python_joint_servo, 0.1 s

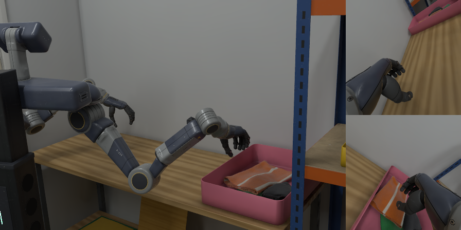R joints 99 52 -14 79 59 -91 -42, 246 -705 971, 30 -13 -95, 87 -37 33, 28, tips 15 25 124, 21 69 125, 4 69 125, -12 69 122, -28 71 109. L joints 1 68 -51 71 68 -71 -19, 527 -143 962, 5 -16 -99, -27 95 -17, 58, tips 15 -10 125, 21 -84 125, 4 -84 125, -13 -84 122, -27 -86 109. Torso joints 509. Base. Camera -1173 -935 1522, 92 29 -28, 29 -96 -5
right.servo_j([1.733, 0.901, -0.244, 1.372, 1.034, -1.580, -0.733])
right.gripper.move(0.028)
right.move_thumb(0.015, 0.025, 0.124)
right.move_index(0.021, 0.069, 0.125)
right.move_middle(0.004, 0.069, 0.125)
right.move_ring(-0.012, 0.069, 0.122)
right.move_little(-0.028, 0.071, 0.109)
left.servo_j([0.009, 1.193, -0.888, 1.236, 1.192, -1.240, -0.335])
left.gripper.move(0.058)
left.move_thumb(0.015, -0.010, 0.125)
left.move_index(0.021, -0.084, 0.125)
left.move_middle(0.004, -0.084, 0.125)
left.move_ring(-0.013, -0.084, 0.122)
left.move_little(-0.027, -0.086, 0.109)
torso.move(0.509)
base.move(0.000, 0.000, 0.000)

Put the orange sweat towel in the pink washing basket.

right.servo_j([1.731, 0.860, -0.048, 1.424, 1.030, -1.756, -0.838])
right.move_middle(0.004, 0.069, 0.126)
right.move_ring(-0.013, 0.068, 0.121)
left.gripper.move(0.059)
left.move_ring(-0.013, -0.083, 0.122)
